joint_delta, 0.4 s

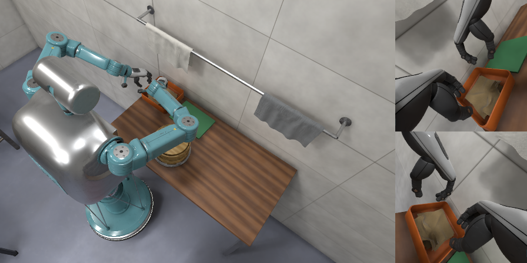R joints 82 20 -93 96 38 -60 65, 534 17 165, 12 5 -99, 89 43 13, 35, tips 15 22 124, 21 72 125, 4 72 125. L joints 90 46 -107 112 33 -47 71, 519 138 152, 15 -6 -99, -92 37 -16, 36, tips 15 -22 124, 21 -72 125, 4 -72 126. Torso joints 366. Base. Camera -130 -669 1372, 42 27 -87, 62 -78 6

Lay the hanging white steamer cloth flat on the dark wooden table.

R495597506608392576493502t500500500i500501500m500501500 L454568527586297501583502t500501500i500500500m500499500 B500500500
